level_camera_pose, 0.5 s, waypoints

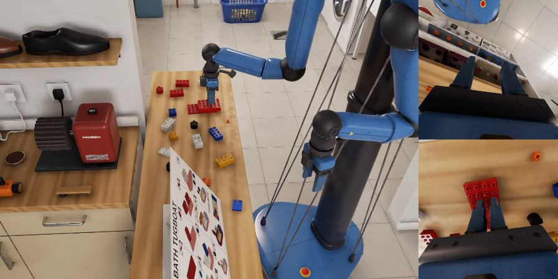R 6 979 1358, 0 100 0, 13 0 -99, 13. L 311 877 794, 0 100 0, 33 0 -94, 49. Base. Camera 1034, 0 67 75, 100 0 0
R501745589500600500513500401013 L578719449500600500533500406049 B500500500

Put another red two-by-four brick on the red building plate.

R462746617500600500514500401050
